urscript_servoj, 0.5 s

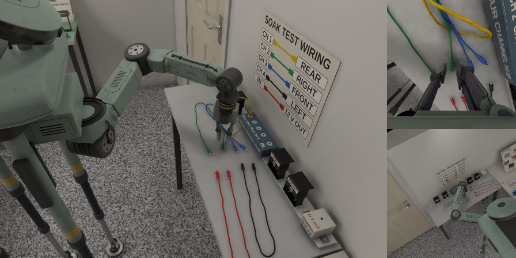R joints -63 104 84 111 -106 -91 69, 677 43 51, -1 0 -100, 88 -47 -1, 22. Torso joints 575. Base. Camera 375 -657 756, 19 73 -66, 97 -26 -1
servoj([-1.0922, 1.8183, 1.4670, 1.9334, -1.8470, -1.5843, 1.2091])
rq_move(207)
set_torso([0.575])
set_base([0.000, 0.000, 0.0000])

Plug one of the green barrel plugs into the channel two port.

servoj([-1.0921, 1.7704, 1.5158, 1.9579, -1.7790, -1.5487, 1.1954])
